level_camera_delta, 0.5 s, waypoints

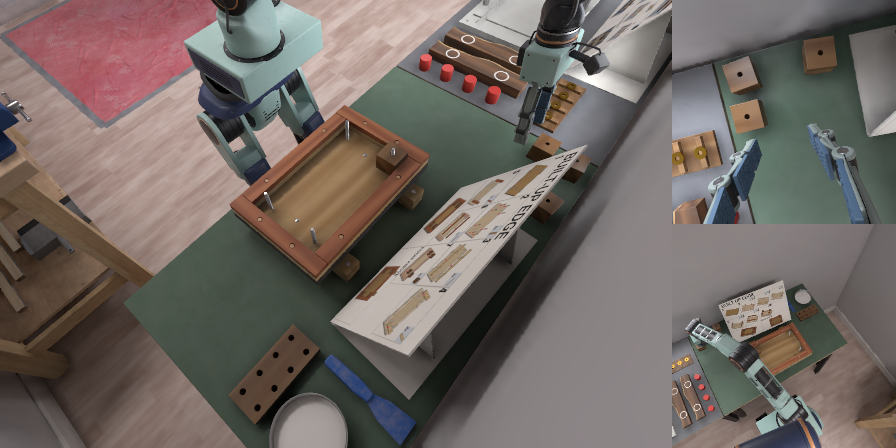R 379 588 557, 14 98 -13, -65 -1 -76, 64. Base. Camera 706, -4 87 49, 100 5 0

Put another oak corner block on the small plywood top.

R569536512499500499500
